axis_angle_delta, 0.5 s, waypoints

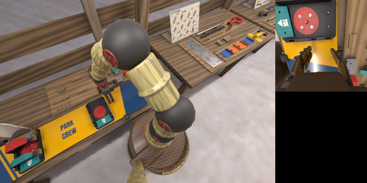R 462 111 83, 0 0 -100, 99 -11 0, 74. Base. Camera 29 154 865, 38 -28 -88, -59 -81 0

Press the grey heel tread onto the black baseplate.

position: 14.7 -14.6 -0.1; rotation: -0.11 -0.05 -0.99 2.4
base: 0.0 0.0 0.0
